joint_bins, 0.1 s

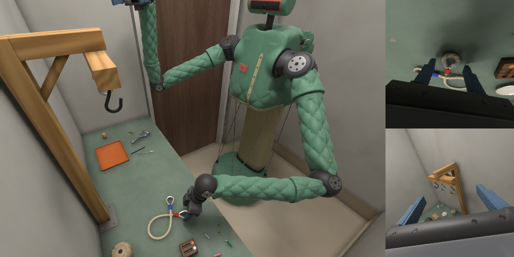R joints 62 22 3 120 -116 89 9, 721 -243 779, 73 68 -7, 68 -73 -5, 110. L joints 33 44 -40 99 -126 75 0, 820 303 34, 32 -22 -92, 57 82 0, 60. Torso joints 717. Camera 1039 657 823, -46 -64 -61, -81 59 0

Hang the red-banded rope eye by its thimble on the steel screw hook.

128 128 128 128 128 128 128 255 128 127 127 126 127 127 127 138 128
